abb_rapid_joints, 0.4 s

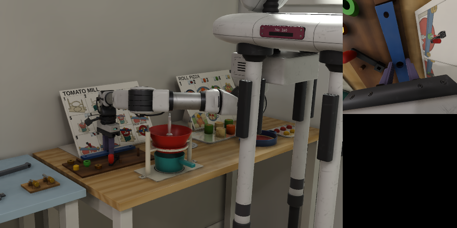R joints -60 93 101 82 86 79 72, 796 196 32, 1 0 -100, 100 -6 1, 32. Torso joints 686. Base. Camera -654 1184 622, 71 -66 -24, -68 -74 1
MoveAbsJ [-59.6,92.7,100.9,81.6,85.6,79.3,72.3], vmax, fine, tool0;
g_MoveTo 31.7;
Set_torso [686.4];
Set_base [0.0,0.0,0.0];

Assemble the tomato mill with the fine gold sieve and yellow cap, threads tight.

MoveAbsJ [-65.1,98.4,96.7,92.1,81.7,82.9,67.2], vmax, fine, tool0;
g_MoveTo 0.0;
